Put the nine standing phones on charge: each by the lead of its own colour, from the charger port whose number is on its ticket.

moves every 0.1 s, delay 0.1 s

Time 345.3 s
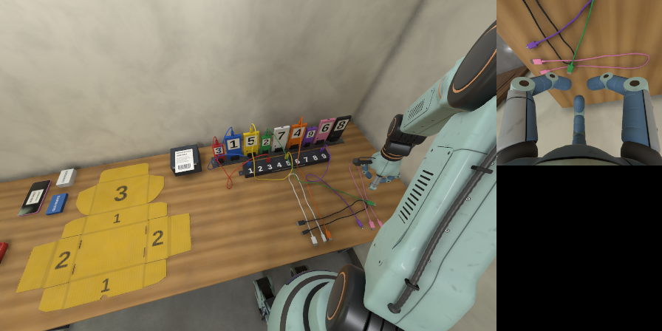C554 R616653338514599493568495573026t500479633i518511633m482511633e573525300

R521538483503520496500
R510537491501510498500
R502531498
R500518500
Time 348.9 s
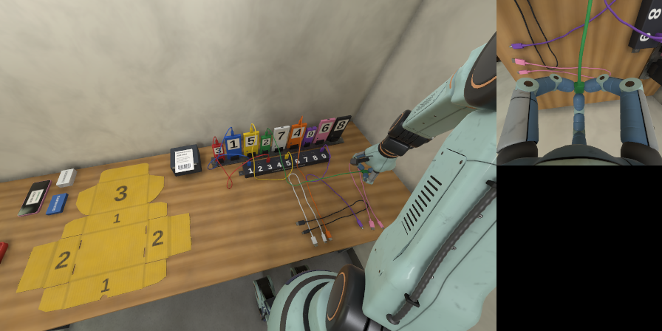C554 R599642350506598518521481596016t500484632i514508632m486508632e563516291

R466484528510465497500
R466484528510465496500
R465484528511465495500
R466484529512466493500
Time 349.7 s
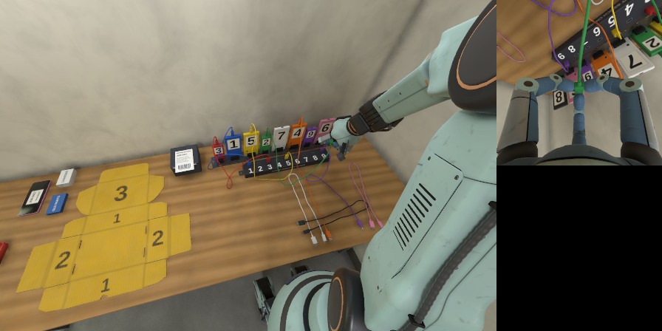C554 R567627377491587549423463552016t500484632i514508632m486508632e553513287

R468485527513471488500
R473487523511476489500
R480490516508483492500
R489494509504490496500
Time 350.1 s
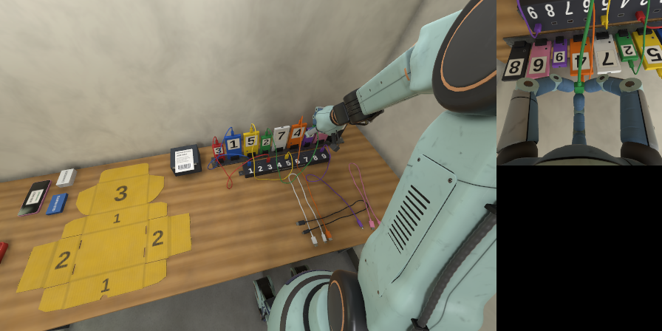C554 R556622386486581557407470520016t500484632i514508632m486508632e550513288

hold
hold
hold
B500501500
B500505500
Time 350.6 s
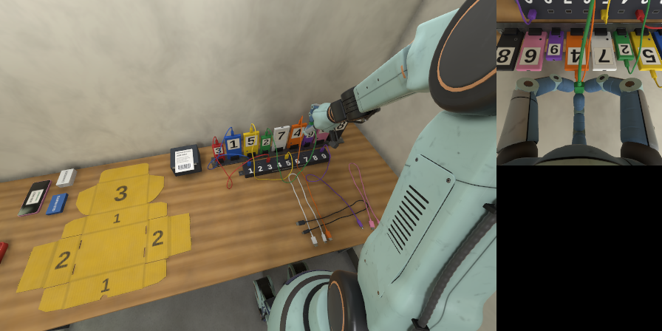C554 R556622386486581557406470519016t500484632i514508632m486508632e550513288

B500513500
B499521500
B499527501
B499529501
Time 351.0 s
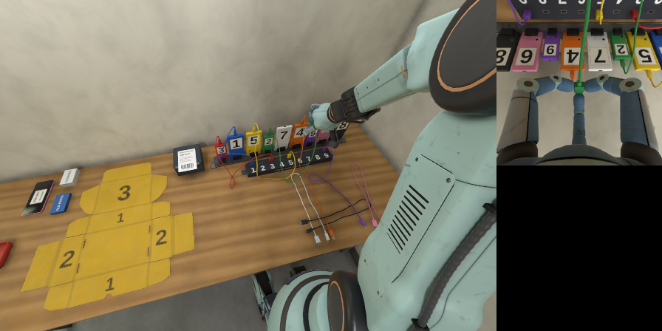C554 R556622386486581557406470519016t500484632i514508632m486508632e550513288

B500527500
B500522500
B500515500
hold
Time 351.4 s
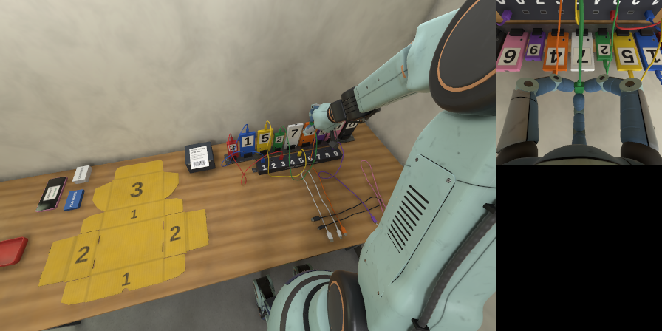C554 R556622386486581557406470519016t500484632i514508632m486508632e550513288

hold
hold
hold
hold
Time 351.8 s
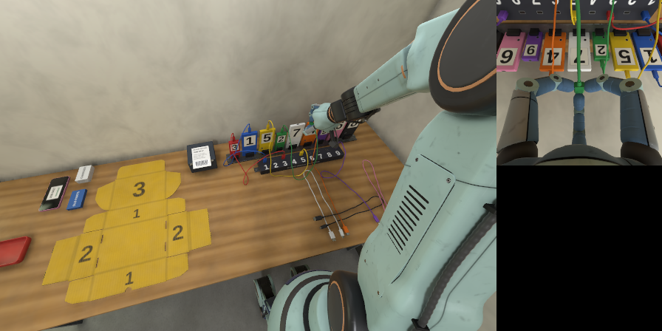C554 R556622386486581557406470519016t500484632i514508632m486508632e550513288

hold
hold
hold
R497510513
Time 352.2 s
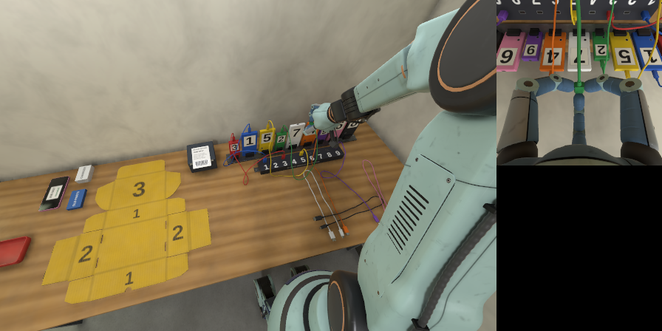C554 R556622386486581557406470519016t500484632i514508632m486508632e550513288

R493520526
R491526535
R490526538
R491523534
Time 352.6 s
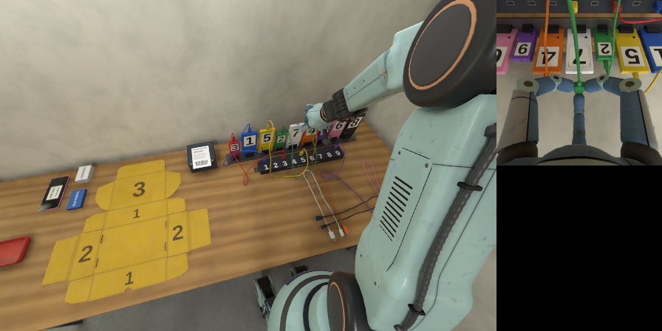C554 R553630397486581557406470519016t500484632i514508632m486508632e551522302

R493517527
R496509516
hold
hold
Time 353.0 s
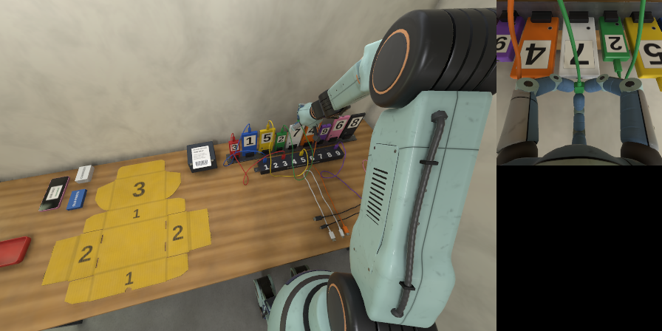C554 R551636407486581557406470519016t500484632i514508632m486508632e551527309

hold
hold
R499505500497499499500t500504498i494496497m506497496
R500509499493499498500t500505497i494496496m507497495
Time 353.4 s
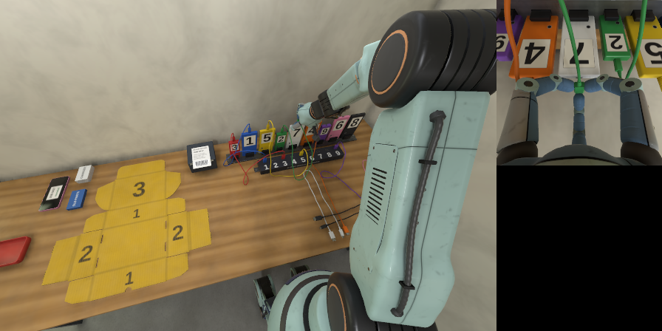C554 R551637407486582556406471519016t500484632i513508632m486508632e551528309

R501509499494500498500
R501507499497501499500i493496496m507496496
R500506499t500505498
R500505500i494496497
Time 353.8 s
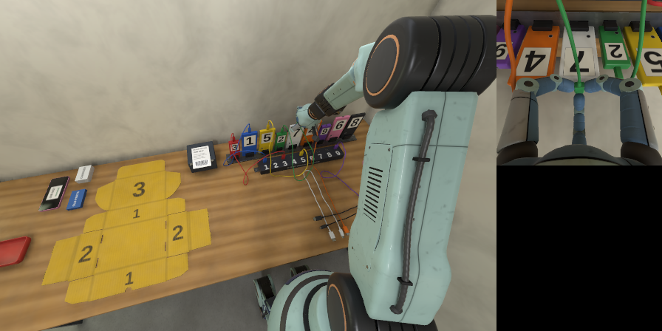C554 R551640407487585551406474521015t500484631i513508631m486508632e550530311

R500504499t500502499i497497498m504498497
R501505498499500499500t500498500i501499500m500500499
R500505498499501495500t500496501i504501501m497502500
R500505498500502492500t500496501i505501501
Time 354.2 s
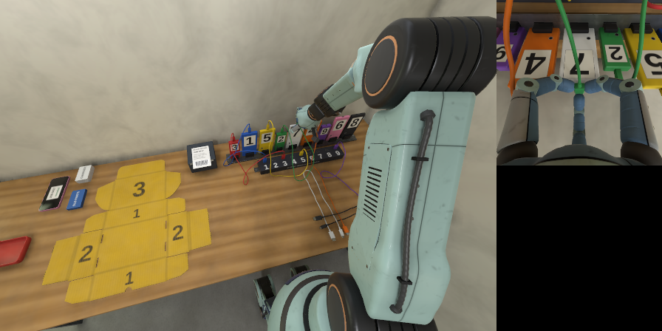C554 R551641406489586551405475521017t500483631i513509631m485509632e550529311

R499504499502502491500t500496501i505501501m498501501
R499503500503502491500t500498501
R501503500504502493500i501500500
R500503500506501495500t500501500m501501501
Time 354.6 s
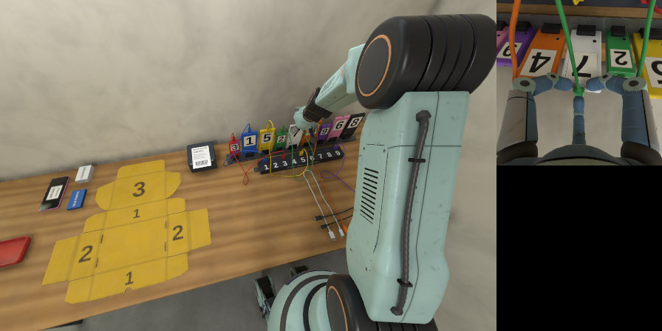C554 R551641406501584554404487523025t500479633i518510632m481510632e547529311

R502502499507501498500m501500501
R501502499507500501500i499500500m502500501
R501501500506499503500
R500501500504497506500m503499501
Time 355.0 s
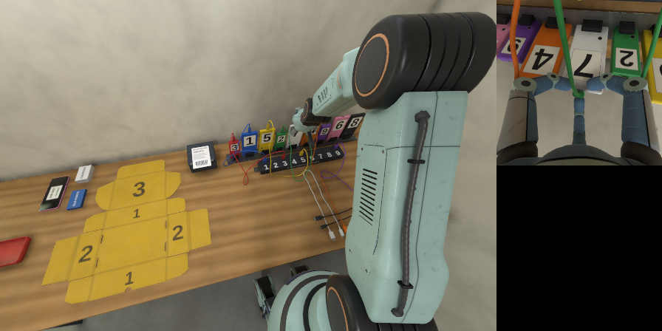C554 R551641406504578562404486523025t500480633i518510632m481511633e546528310

R500501500502497509500
R501502499501497511500m502500500
R501502500500496511500
R500502500501496510500m502498499
